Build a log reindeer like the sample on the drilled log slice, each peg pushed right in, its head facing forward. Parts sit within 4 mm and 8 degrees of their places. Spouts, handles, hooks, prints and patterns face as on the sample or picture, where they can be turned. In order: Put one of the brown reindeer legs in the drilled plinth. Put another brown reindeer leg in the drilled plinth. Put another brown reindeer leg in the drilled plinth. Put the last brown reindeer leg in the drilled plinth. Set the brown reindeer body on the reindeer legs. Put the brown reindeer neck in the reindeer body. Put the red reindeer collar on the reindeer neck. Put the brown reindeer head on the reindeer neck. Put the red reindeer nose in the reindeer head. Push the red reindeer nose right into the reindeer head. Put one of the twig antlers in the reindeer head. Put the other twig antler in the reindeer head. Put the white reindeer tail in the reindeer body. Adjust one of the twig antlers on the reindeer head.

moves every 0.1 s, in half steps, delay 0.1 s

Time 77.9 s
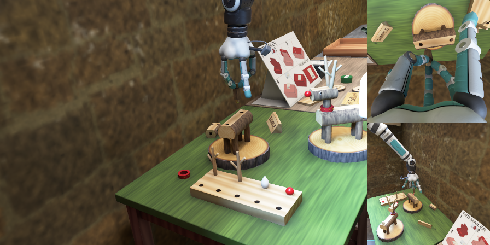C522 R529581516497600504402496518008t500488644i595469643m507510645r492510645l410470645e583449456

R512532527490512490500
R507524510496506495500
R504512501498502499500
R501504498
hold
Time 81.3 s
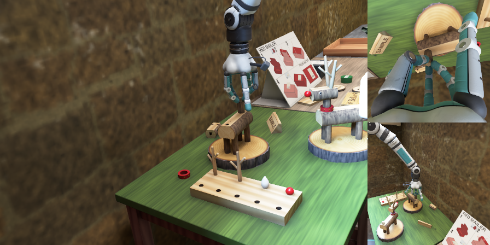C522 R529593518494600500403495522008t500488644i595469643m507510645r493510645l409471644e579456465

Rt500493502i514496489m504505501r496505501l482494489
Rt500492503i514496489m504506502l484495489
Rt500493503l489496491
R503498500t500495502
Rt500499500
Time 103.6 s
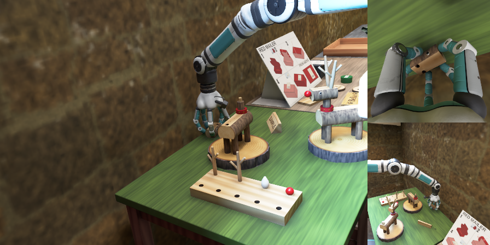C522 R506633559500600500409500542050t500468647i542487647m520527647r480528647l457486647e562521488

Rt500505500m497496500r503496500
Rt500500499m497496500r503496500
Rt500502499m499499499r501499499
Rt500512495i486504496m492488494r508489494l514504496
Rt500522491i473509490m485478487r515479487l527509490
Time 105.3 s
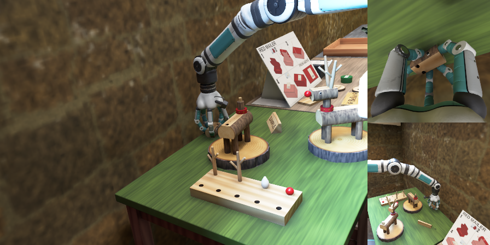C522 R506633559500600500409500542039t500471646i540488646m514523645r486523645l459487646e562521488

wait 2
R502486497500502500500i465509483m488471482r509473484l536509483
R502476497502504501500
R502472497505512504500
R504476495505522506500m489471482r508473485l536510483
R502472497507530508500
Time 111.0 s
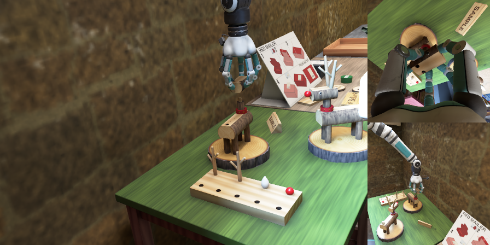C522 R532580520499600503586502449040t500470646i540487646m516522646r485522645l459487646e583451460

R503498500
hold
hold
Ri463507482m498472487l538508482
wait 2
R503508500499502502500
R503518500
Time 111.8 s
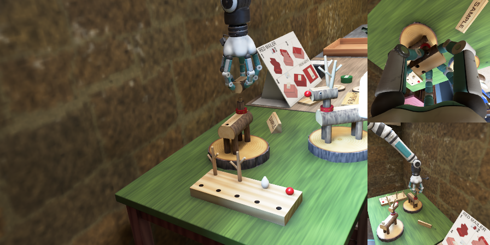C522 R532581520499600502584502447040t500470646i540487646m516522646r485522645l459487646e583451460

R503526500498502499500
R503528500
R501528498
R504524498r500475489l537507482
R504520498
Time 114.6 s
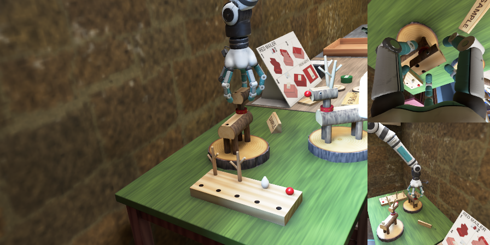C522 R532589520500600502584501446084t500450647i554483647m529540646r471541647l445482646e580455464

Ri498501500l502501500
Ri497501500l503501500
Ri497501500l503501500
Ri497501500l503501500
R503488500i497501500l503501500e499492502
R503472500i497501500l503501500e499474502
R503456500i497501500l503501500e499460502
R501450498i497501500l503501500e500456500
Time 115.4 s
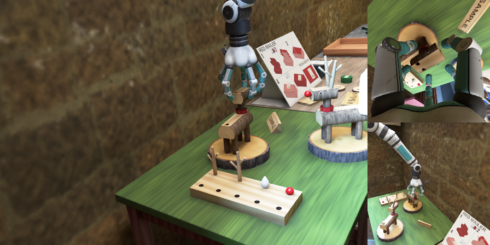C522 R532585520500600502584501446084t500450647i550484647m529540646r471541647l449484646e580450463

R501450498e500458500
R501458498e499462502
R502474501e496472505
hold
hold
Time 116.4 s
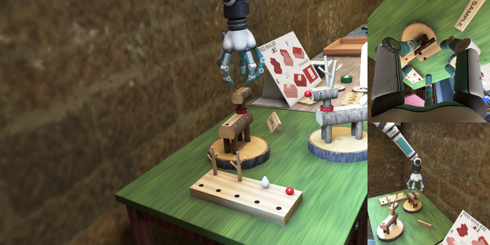C522 R532576520500600502584501446084t500450647i548485647m529540646r471540647l452484646e580441463

R503502477505482504500t500510500i491503500m495492500r506492500l509503500
R502506468508474506500t500511500i489503500m494491500r506491500l510503500
R498508460510468507500t500511500i489503500m493491500r507491500l511503500
R499510456511466509500t500511500i489504500m493491500r507490500l511504500
R496510456511464509500t500511500i489504500m493491500r507490500l511504500
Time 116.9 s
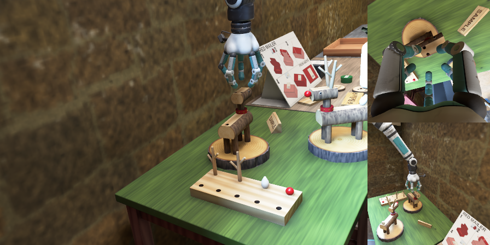C522 R531578511493599509595509469051t500467647i533489647m520528647r480527647l466489647e581437458

R496512456510462507500t500511500i489504500m493490500r507490500l511504500
R497512458511462506500t500506500i495502500m494492500r504495500l510503500
R497514458512464504500t500505500i494502500m497496500r503496500l505501500
R496514456512464504500t500502499i497501499m499499499r502497499l502500499
R497514455510464503500t500507497i491503496m496493496r506491495l507502496
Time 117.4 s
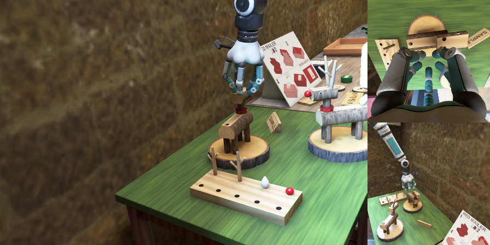C522 R530582500484598515599515505029t500478647i522493647m513519647r487518647l478493647e580435453

R499516456510462503500t500501500i498500500m499499500r501499500l502501500
R499516456510462503500m500500501r499501501
R500516457509464502500
R499516456510464500500
R501518456511462499500
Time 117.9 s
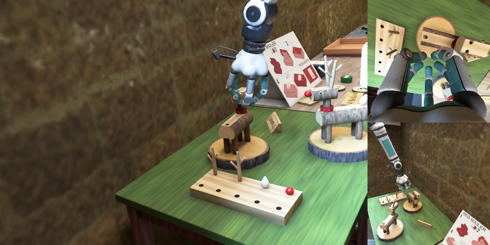C522 R528586488477596518591514539025t500479647i520493647m512517646r488517647l480493647e578435450

R501518456510462497500
R503518457507464498500
R503516457507466498500
R502514464507470498500
R505512471507476498500
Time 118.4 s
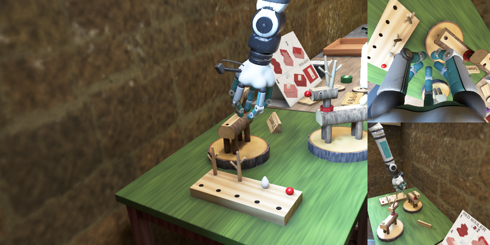C522 R528591477474595517573508568025t500479647i520493647m512517646r488517647l480493647e574436448

R505510474505478496500
R508512470505476496500
R508514466505470496500
R510518460506464495500
R512518459505462494500
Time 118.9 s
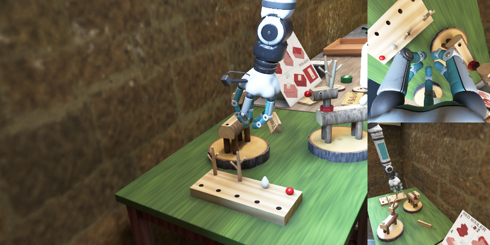C522 R530595470473595516556502583025t500479647i520493647m512517646r488517647l480493647e571438446

R515520458505462494500
R513520460505464494500
R516520459506464492500
R518520461506462492500
R519520462505462494500
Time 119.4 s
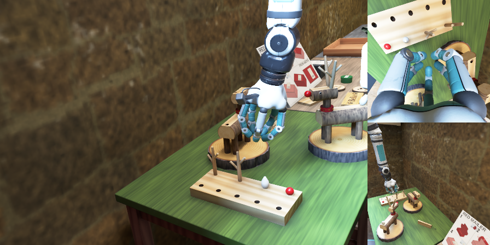C522 R533601459475596512524494597025t500479647i520493647m512517646r488517647l480493647e565441443

R519520462503462492500
R521520463503462492500
R522520464503462492500
R522520464503462492500
R522522464503462492500
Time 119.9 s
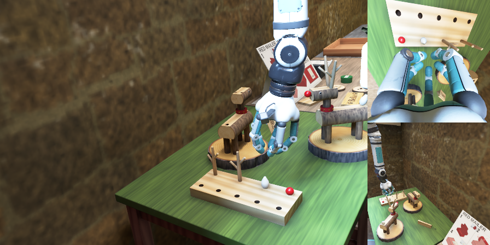C522 R538607447479598507485490598025t500479647i520493647m512517646r488517647l480493647e559445440

R523522467503462492500
R524524468503462492500
R522524469503464492500
R521522473502466491500
R517522478502470494500
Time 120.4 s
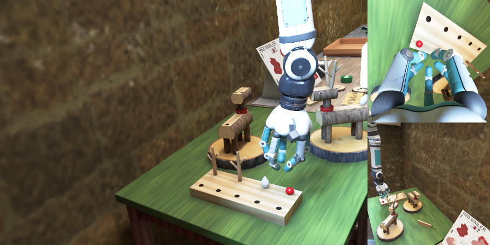C522 R543613439484599504454489588025t500479647i520493647m512517646r488517647l480493647e553450437

R515522481501474496500
R512520484501476496500
R509514492501482496500
R506508495501488498500
R505504496
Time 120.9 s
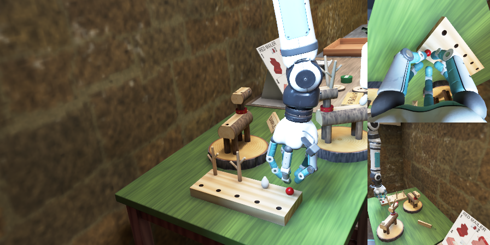C522 R546619435488599503436490576025t500479647i520493647m512517646r488517647l480493647e548455435

R504502498500498500500
hold
hold
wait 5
R503498502
hold
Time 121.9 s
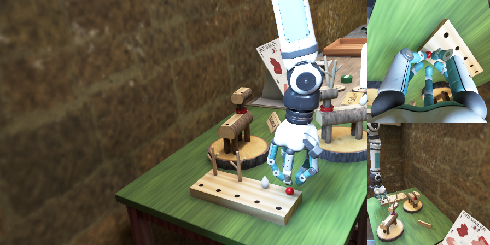C522 R546619435488599503435490575025t500479647i520493647m512517646r488517647l480493647e548455435

hold
R503500500
hold
hold
R502506501
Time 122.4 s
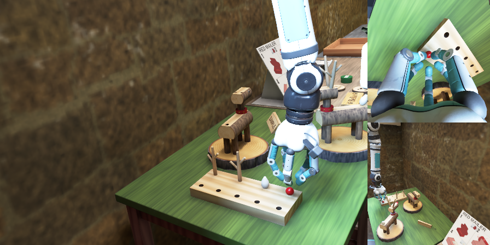C522 R546619435488599503435490575025t500479647i520493647m512517646r488517647l480493647e548455435

R500516500
R499528502
R499536502
R499532502
R499522502
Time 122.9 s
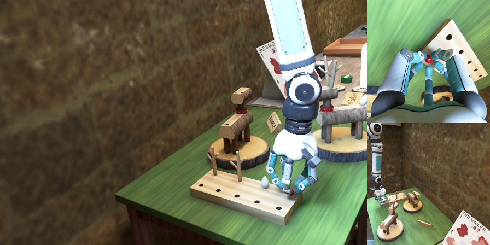C522 R545627435488599503435490575025t500479647i520493647m512517646r488517647l480493647e543463436

R500510500
hold
Rt500503500i496501500m498498500r502497500l503501500
Rt500504500i495502500m498496500r503496500l504501500
Rt500504500i495502500m497496500r503496500l504501500
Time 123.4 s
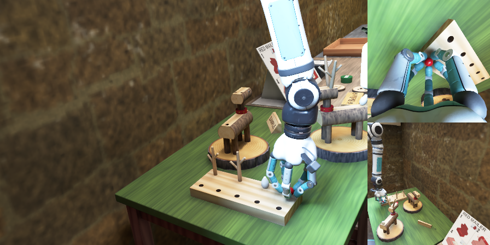C522 R545628435488599502435490575020t500482646i518494647m511515646r489515647l482494646e542465437

Rt500504500i494502499m497496500r503495499l504501500
Rt500499500i496501499m497496500r501499499l504501500
Rt500500499m499499499r502498498l501500499
Rt500506497i489504494m494492494r507491494l509503495
Rt500513493i482506488m490486489r512484489l516505489
Rt500516491i477508484m487482486r514481485l521507486
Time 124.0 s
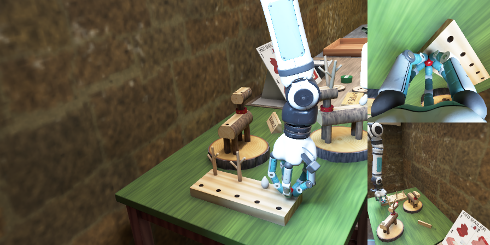C522 R545628435488599503435490575015t500484646i515495647m509512646r491513646l485495646e542465437

Ri478508485
Rt500514492m488483487r513481486
hold
hold
R504488501
R503476502
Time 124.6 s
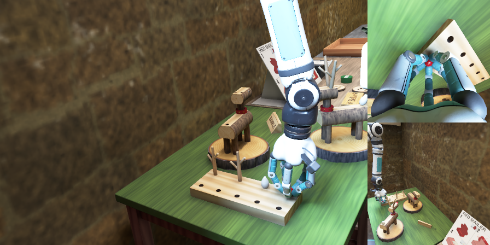C522 R545627435488599503435490575013t500485645i514495646m508512646r491512646l486495645e542464436

R499462504501498498500
R497454508503494500500
R487452523506488499500
R481454538507484498500
R478462541504488498500
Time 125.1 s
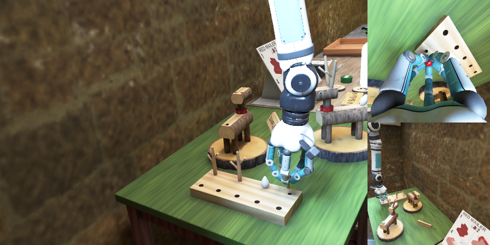C522 R543618439489599505430489571013t500485645i514495646m508512646r491512646l486495645e551452437

R480472535
R484480531
R485480529500502500500m489482487l519508487
R478474541500508500500
R470466555499512502500
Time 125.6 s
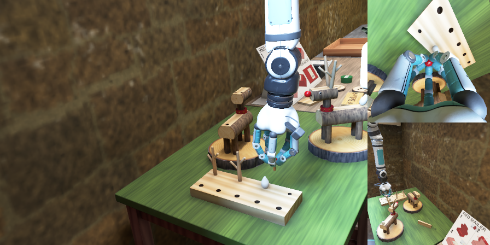C522 R537610450489599505429488569013t500485645i514495646m509512646r491512646l486495645e557447441

R468466561497514500500
R469468560496512502500
R477476546497508500500
R486482532499504502500
R485482529
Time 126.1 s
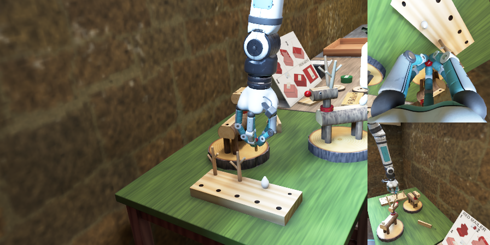C522 R529603462489599504435490576013t500485645i514495646m509512646r491512646l486495645e564443447

R484480533
R486482532499498502500
R490488523
R496492512
Rr512481486
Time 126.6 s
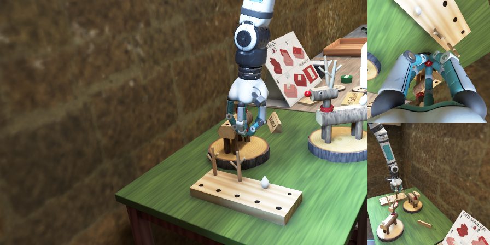C522 R525599469488599503435490575013t500485645i514495646m509512646r491512646l486495645e566442449

hold
hold
B500499500
B500492500
B500478500
R505498504 B500463500
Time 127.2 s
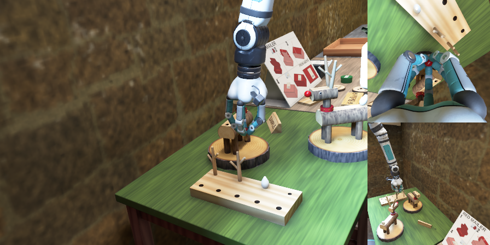C522 R526599470488599503435490575013t500485645i514495646m509512646r491512646l486495645e568442452

B500451500
B500444500
B500442500
B501445500
B501453500
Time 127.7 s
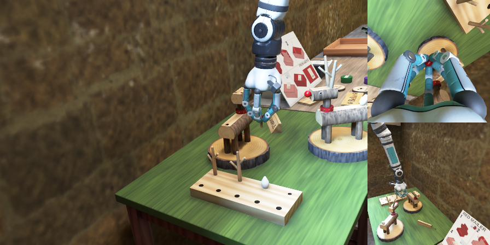C522 R544599493488599503435490575013t500485645i514495646m509512646r491512646l486495645e586442474

B500465500
B500481500
Ri479509485r511480486l519508488
hold
hold
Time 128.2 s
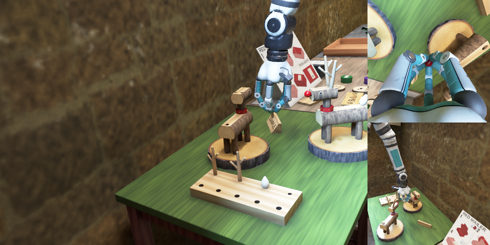C522 R551599503488599503435490575013t500485645i514495646m508512646r491512646l486495646e592442482

hold
hold
R507496508497504500500 B500500500
R506492512494508498500
R509488522490516497500
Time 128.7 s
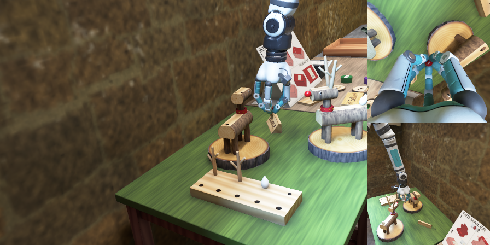C522 R551598504489599501437492577013t500485645i514495646m508512646r491512646l486495646e592442483

R514486531485522496500
R522486540482528497500
R523484545481532498500
R525484547482534501500
R522484547482534504500
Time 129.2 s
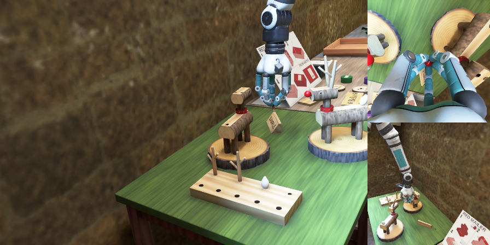C522 R555595513490599490457505590013t500485645i514495646m508512646r491512646l486495646e598442491

R517484543484530505500
R512486540485526506500
R507488533488522506500
R504490528490518507500
R497488530485518509500
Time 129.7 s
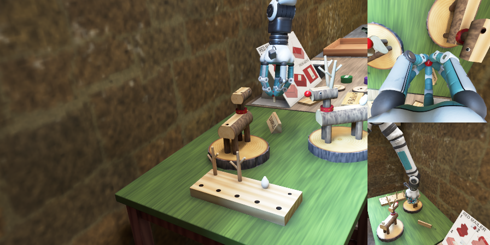C522 R558592523481596480480516597013t500485645i514495646m508512646r491512646l486495646e604443498

R492486537481520511500
R487486540476520515500
R481486538472518516500
R477488533468514518500
R475490526467510520500
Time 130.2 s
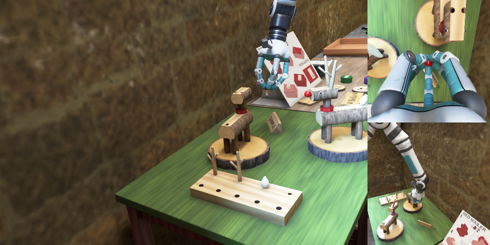C522 R553588532466587465493535593013t500485645i514495646m508512646r491512646l486495646e607450508

R476494522467508520500
R477496517469506521500
R477496513467502523500
R477496510467500523500
R481498508470498522500
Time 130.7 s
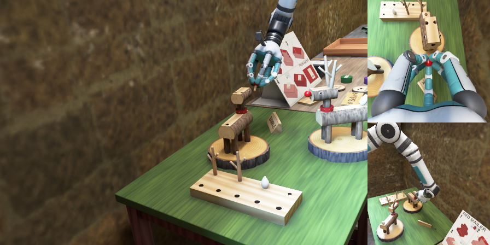C522 R546586537449564443488560579013t500485645i514495646m508512646r491512646l486495646e607465521

R483500502475498519500
R487502497483498515500
R490504493491500508500i478508485m490482488r511481487l519509487
R495502494495500504500
hold
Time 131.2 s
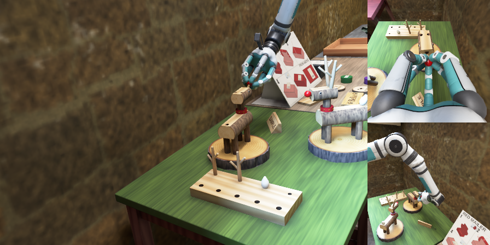C522 R542586537443547433479571568013t500486645i514495646m509512646r491512646l485495646e605475525

hold
hold
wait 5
R501498496
hold
hold
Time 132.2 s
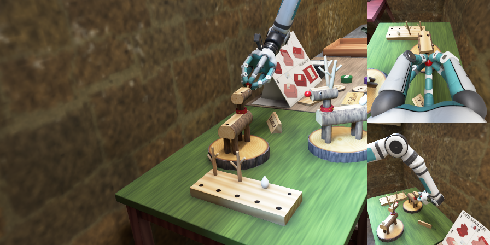C522 R541586536443546432478571567013t500486645i514495646m509512646r491512646l485496646e605475525

hold
R501502496502502501500
R499504492504504501500
R497504488504504501500
R495504486
R494506485500502500500
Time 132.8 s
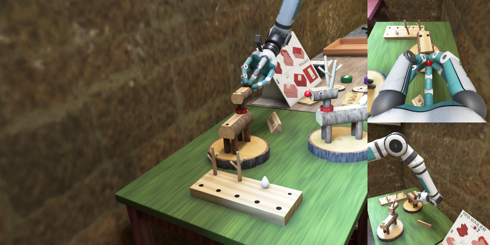C522 R541588535441547435479569569013t500486645i514495646m509512646r491512646l485496646e605474524

R494506485
R495504486
R494504488
hold
hold
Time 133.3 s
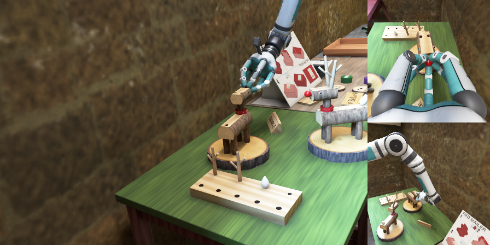C522 R539589532440547435480570569013t500486645i514495646m509512646r491512646l485495646e603474524

hold
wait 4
R500500497503498502500
R500500497505496506500
R500500497509494515500
R501500496513490520500
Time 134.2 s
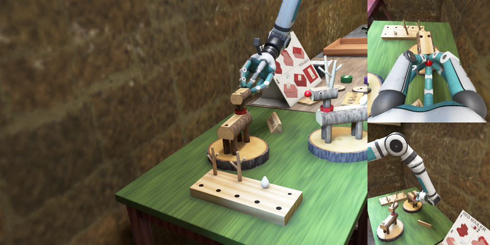C522 R539589532440546435474566571013t500486645i514495646m509512646r491512646l485495646e603474524

R501500496517486523500
R500502497518484526500
R500502497518484529500
R501502496518484529500
R501500496519484527500
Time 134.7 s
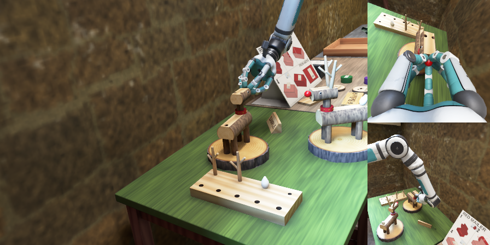C522 R538590531438542434450545575013t500486645i514495646m509512646r491512646l485496646e604477525

R500500497518484526500
R500500497516486525500
R501500496513488523500
R501500496511492516500
R500500497507494510500
